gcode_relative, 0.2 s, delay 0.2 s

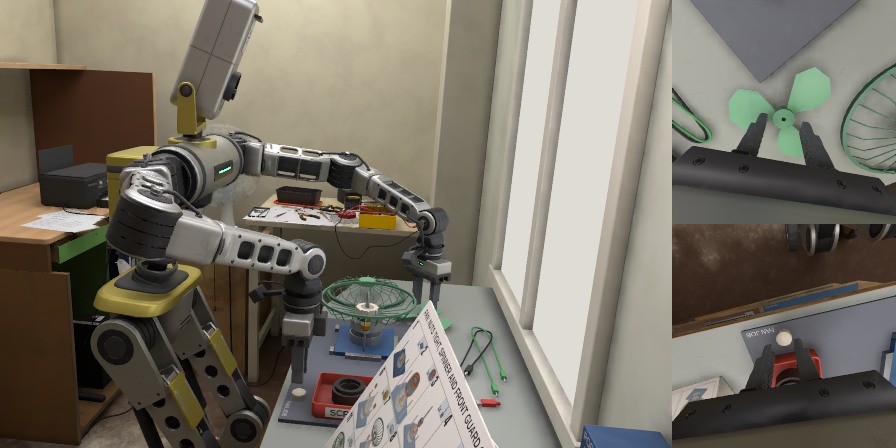R 353 -293 61, 0 0 -100, -5 100 0, 28. L 571 149 40, 0 0 -100, -67 74 0, 46. Base. Camera 544 -1234 579, -14 96 -25, 99 16 4

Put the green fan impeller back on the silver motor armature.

T2 G91 G1 X0.0 Y0.3 Z-1.1
